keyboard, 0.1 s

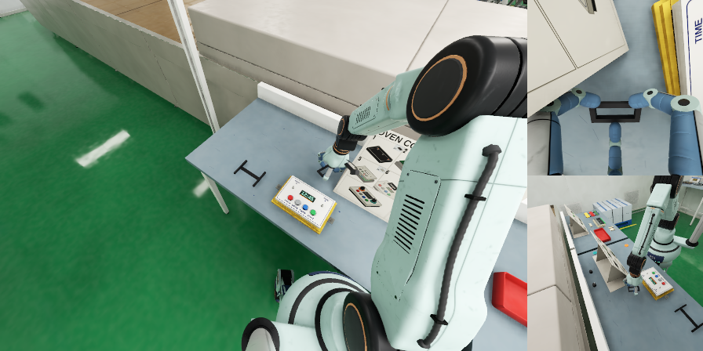R 275 641 404, 0 100 0, -100 0 -2, 45, tips 0 -31 133, 26 14 132, -27 16 132. Base. Camera 1536, 0 86 51, 100 0 0

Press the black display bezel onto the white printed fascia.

> a13 r5 w1 e6 x15
